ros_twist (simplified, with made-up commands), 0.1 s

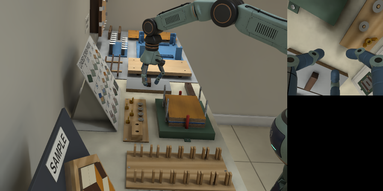R 591 -353 86, 0 0 -100, 99 14 0, 46, tips 0 -31 147, 27 16 146, -27 16 147. Base. Camera 469 1172 671, 9 -91 -40, -99 -12 7

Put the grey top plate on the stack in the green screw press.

twist: {linear: {x: 0.000, y: 0.000, z: 0.000}, angular: {x: 0.00, y: 0.00, z: 0.00}}
gripper: {position: 0.046}
thumb: {thumb_x: 0.000, thumb_y: 0.000, thumb_z: 0.000}
index: {index_x: 0.000, index_y: 0.000, index_z: 0.000}
middle: {middle_x: 0.000, middle_y: 0.000, middle_z: 0.000}
cmd_vel: {linear: {x: 0.017, y: -0.146}, angular: {z: 0.00}}
